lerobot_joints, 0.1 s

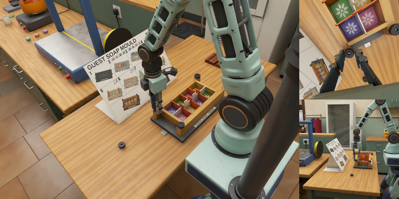R joints 1 17 3 132 -1 30 107, 376 16 92, 0 1 -100, -97 24 0, 29. Torso joints 410. Base. Camera -111 434 774, 56 -44 -70, -69 -72 -10
{"j1.pos": 0.5, "j2.pos": 17.4, "j3.pos": 3.1, "j4.pos": 132.4, "j5.pos": -1.0, "j6.pos": 30.1, "j7.pos": 107.2, "grip.pos": 21, "t1.pos": 409.5, "forward.pos": 0.0, "left.pos": 0.0, "turn_left.pos": 0.0}

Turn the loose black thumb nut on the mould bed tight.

{"j1.pos": 1.4, "j2.pos": 17.9, "j3.pos": 4.3, "j4.pos": 132.0, "j5.pos": -2.2, "j6.pos": 30.6, "j7.pos": 101.7, "grip.pos": 31, "t1.pos": 409.5, "forward.pos": -0.1, "left.pos": -0.1, "turn_left.pos": 0.0}
